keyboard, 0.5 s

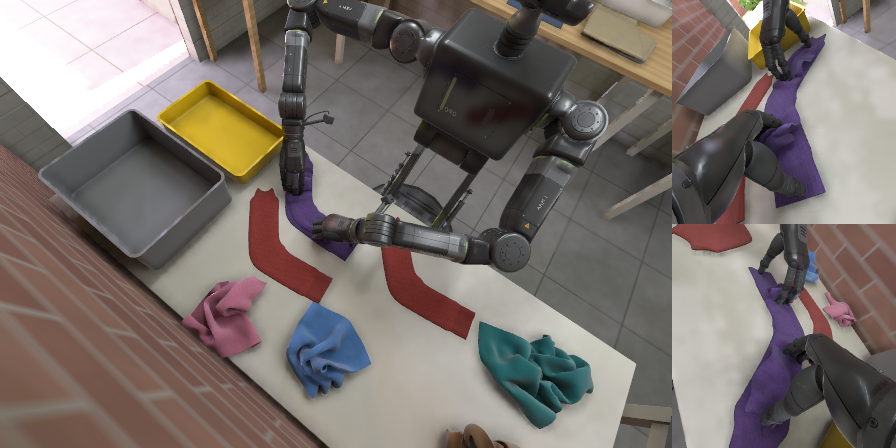R -53 875 569, 1 100 -1, 2 -1 -100, 96, tips 15 -11 123, 21 98 126, 4 103 125, -13 99 122, -28 99 105. L 63 874 373, -1 100 1, 87 1 -49, 91, tips 15 5 125, 21 -100 125, 4 -102 125, -13 -99 122, -27 -97 106. Base. Camera 892, 6 90 42, 100 -7 0

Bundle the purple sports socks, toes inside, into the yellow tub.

R> w6 thumb 0 -2 -1 index 0 7 -2 middle 0 5 0 ring 0 6 0 little 0 4 -2 L> d5 s3 z5 thumb 0 6 -1 index 0 -7 -3 middle 0 -4 0 ring 1 -6 0 little 0 -4 -2
